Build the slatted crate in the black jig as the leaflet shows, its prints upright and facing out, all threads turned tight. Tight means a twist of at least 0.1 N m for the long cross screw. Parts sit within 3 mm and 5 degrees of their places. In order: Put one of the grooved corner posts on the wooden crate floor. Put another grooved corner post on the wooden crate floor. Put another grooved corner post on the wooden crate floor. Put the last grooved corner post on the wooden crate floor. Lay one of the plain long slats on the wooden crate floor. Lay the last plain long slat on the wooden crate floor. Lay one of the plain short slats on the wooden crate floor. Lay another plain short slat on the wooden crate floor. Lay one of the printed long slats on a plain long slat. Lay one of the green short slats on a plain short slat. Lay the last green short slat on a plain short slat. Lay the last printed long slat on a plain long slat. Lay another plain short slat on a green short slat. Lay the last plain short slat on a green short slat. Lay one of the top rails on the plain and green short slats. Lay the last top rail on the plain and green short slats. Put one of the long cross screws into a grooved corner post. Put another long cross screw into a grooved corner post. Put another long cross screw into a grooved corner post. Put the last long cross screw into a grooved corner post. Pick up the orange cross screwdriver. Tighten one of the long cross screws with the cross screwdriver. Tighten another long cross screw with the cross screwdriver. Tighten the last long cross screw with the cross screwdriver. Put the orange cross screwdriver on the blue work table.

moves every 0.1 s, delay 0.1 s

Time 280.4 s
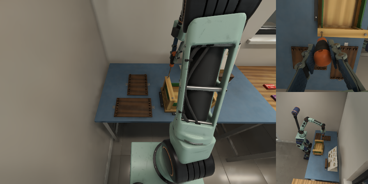C552 R553592388500600500521500402031e529510305 E500553

R500505502501555500500
R500505502501556500500
R500505501501556500500
R500505501501556499500
R500505501501554499500
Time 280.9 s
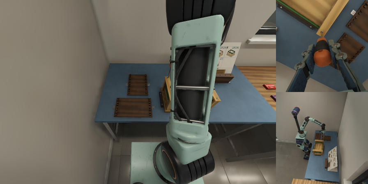C552 R553592388500600500427500431031e523511307 E500553

R500505502500545499500
R500504501500534499500
R500500501
R500497501501499499500
R500496500501475500500
